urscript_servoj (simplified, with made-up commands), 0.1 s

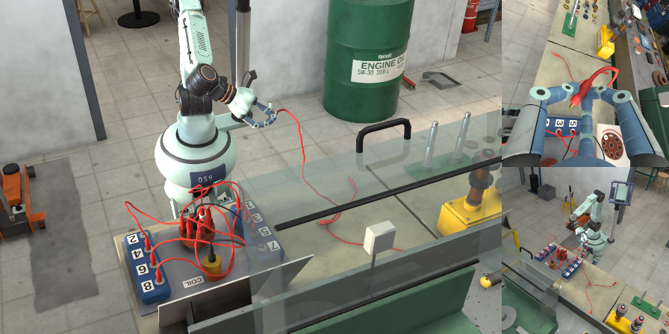R joints 11 -10 119 60 72 -21, 370 135 434, 21 78 -59, 97 -26 0, 8, tips 0 -18 145, 5 7 142, -6 7 141. Torso joints 282. Base. Camera 1617 -423 1280, -74 29 -60, 38 92 -3
servoj([0.1983, -0.1758, 2.0838, 1.0391, 1.2625, -0.3611])
rq_move(241)
set_thumb([0.000, -0.018, 0.145])
set_index([0.005, 0.007, 0.142])
set_middle([-0.006, 0.007, 0.141])
set_torso([0.282])
set_base([0.000, 0.000, 0.0000])

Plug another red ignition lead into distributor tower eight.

servoj([0.3541, -0.1811, 2.1911, 1.0756, 1.2636, -0.4815])
rq_move(240)
set_thumb([0.000, 0.006, 0.132])
set_index([-0.016, -0.010, 0.124])
set_middle([0.012, -0.007, 0.126])
